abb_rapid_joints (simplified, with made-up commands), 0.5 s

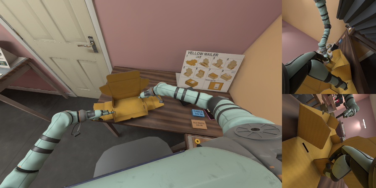R joints 34 45 -53 90 88 -37 -58, 475 -130 843, 43 9 -90, 2 99 10, 0, tips 15 32 89, 16 44 92, 6 38 53. L joints 7 40 -22 108 112 -63 -60, 359 127 903, 22 -45 -86, -2 88 -47, 56, tips 23 5 105, 14 -90 104, 5 -36 67. Torso joints 333. Base. Head -14 52. Camera 85 -18 1454, 56 -15 -81, -24 -97 1
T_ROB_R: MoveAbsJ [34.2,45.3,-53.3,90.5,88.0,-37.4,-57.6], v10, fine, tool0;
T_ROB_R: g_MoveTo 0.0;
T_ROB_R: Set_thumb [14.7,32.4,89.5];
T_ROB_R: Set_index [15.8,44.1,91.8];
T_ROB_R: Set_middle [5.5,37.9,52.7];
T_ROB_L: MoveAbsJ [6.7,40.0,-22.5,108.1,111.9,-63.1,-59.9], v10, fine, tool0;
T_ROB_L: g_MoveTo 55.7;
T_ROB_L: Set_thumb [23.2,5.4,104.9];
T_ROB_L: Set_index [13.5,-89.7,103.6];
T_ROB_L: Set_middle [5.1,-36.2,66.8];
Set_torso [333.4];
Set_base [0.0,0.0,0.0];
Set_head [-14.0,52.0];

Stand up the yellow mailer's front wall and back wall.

T_ROB_R: MoveAbsJ [34.2,44.7,-53.5,89.1,88.7,-37.4,-58.9], v20, fine, tool0;
T_ROB_R: Set_thumb [16.7,46.4,82.5];
T_ROB_R: Set_index [19.8,28.1,78.8];
T_ROB_L: MoveAbsJ [6.9,40.0,-22.5,108.0,111.9,-63.2,-59.9], v10, fine, tool0;
T_ROB_L: g_MoveTo 23.2;
T_ROB_L: Set_thumb [49.7,-85.7,63.1];
T_ROB_L: Set_index [22.5,-119.0,82.5];
T_ROB_L: Set_middle [3.3,-125.3,89.6];
Set_base [0.1,0.0,0.0];
